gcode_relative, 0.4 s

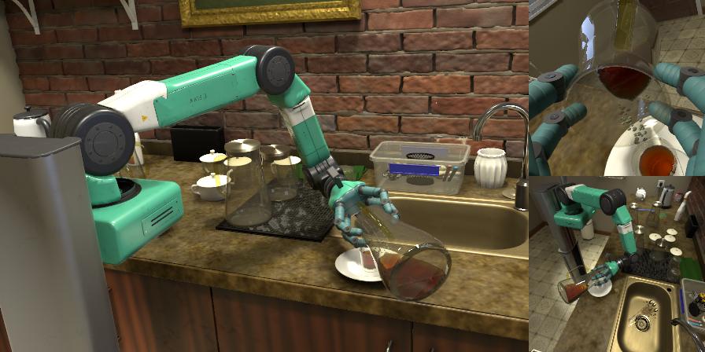R 359 -421 117, -69 -70 -18, -57 68 -46, 58, tips 18 -37 146, 18 38 146, -18 36 146, -18 -35 146. Camera -675 -690 608, 85 42 -33, 42 -91 -8

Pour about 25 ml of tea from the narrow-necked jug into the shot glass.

G91 G1 X0.4 Y-0.1 Z54.4 A9.5 B-10.0 C-2.0 S43.6
